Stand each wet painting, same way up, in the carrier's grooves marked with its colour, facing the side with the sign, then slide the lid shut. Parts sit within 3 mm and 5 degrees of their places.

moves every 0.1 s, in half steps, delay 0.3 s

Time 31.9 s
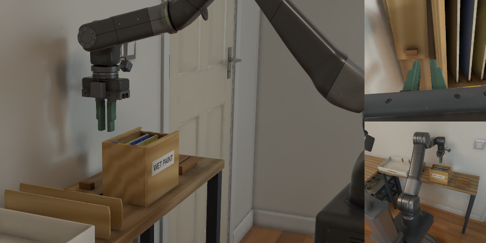C512 R448583591501600500590499457016e523492551

R493552497
R502524499
hold
hold
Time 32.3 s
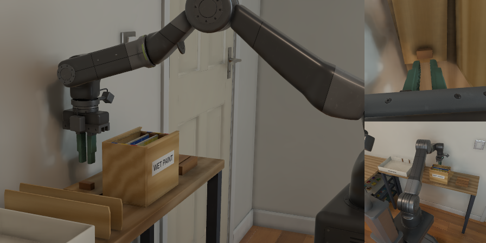C512 R440601590501600500589500455016e515504552

hold
R500508500498500501536
R500518500
R503524501
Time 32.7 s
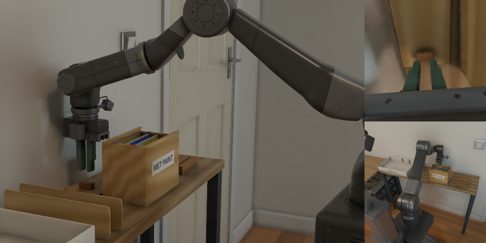C512 R440603590500600500589500455016e515504552

R503522501
R503524501500502500500
R503526501
R503526501
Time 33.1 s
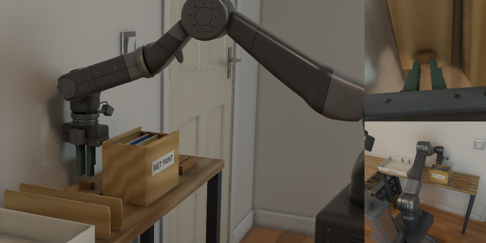C512 R440608590500600500589500455033e514506553

R502524499
R502516499
hold
hold
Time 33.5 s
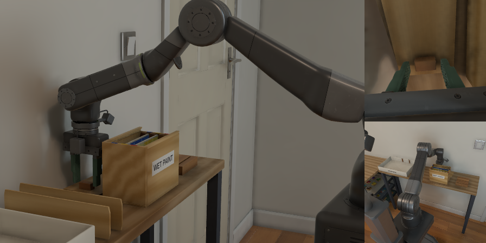C512 R440614590500600500589500454052e512510553

hold
R503498501500500500460
R503498501500500500460
R503498501500500500460
hold
R502498499501500502465
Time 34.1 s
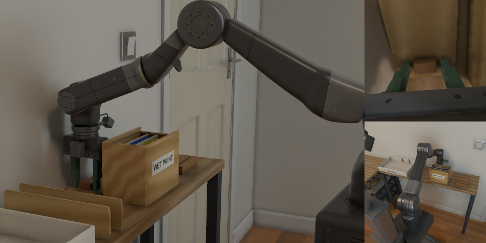C512 R440615590500600500589500454052e512510553

hold
R500488500
R501468502
R502438503
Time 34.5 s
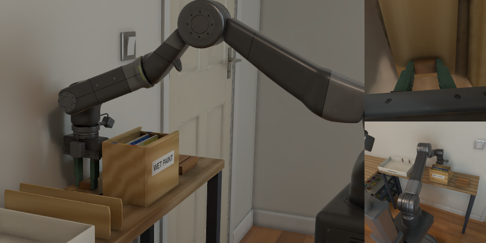C512 R440615590500600500589500454035e512510553

R505408507
R506388515
R510380522
R514380531
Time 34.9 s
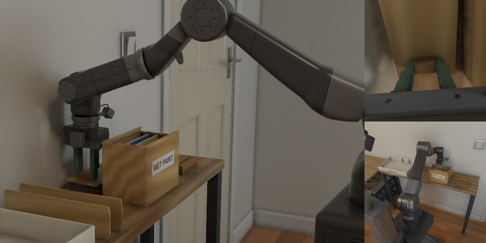C512 R440603590499600500589501454035e515504552

R517380539
R524386549
R534394559
R548406566
